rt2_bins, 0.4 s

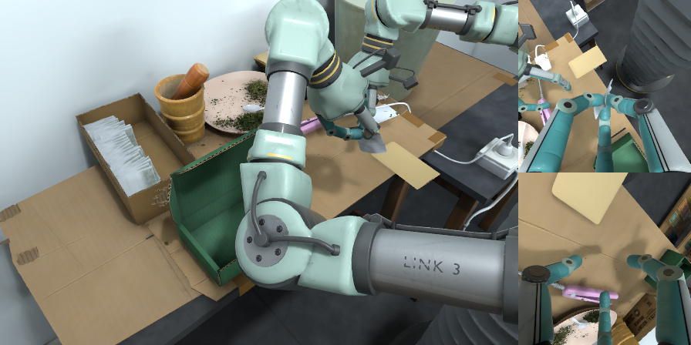R 576 -40 69, -10 40 -91, 3 92 40, 74, tips 0 -45 147, 39 22 147, -39 23 147. L 466 78 178, -26 -49 -84, -97 17 19, 2, tips 0 9 145, 8 -5 145, -7 -4 144. Base. Camera 179 539 619, 54 -43 -72, -64 -77 -2

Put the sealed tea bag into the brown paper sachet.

0 112 121 127 104 107 175 112 128 126 128 129 129 128 127 129 128 120 128 128 128 128 128 255 128 128 128 128 128 128 128 128 128 128 128 128
